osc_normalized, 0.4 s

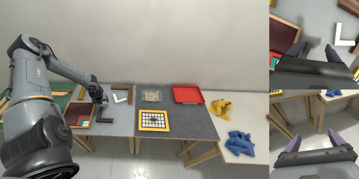R 382 -226 40, 68 52 -52, 67 -73 14, 94. L 206 653 85, 8 32 -95, 97 -25 0, 81. Base. Head 63 49. Camera 196 70 824, 30 59 -75, 89 -45 0

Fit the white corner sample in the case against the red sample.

[0.000, 0.000, 0.000, 0.000, 0.000, 0.000, -1.00, 0.559, 0.121, 0.014, 0.021, -0.009, 0.207, -0.73, 0.000, 0.000, 0.000, 0.000, 0.000]
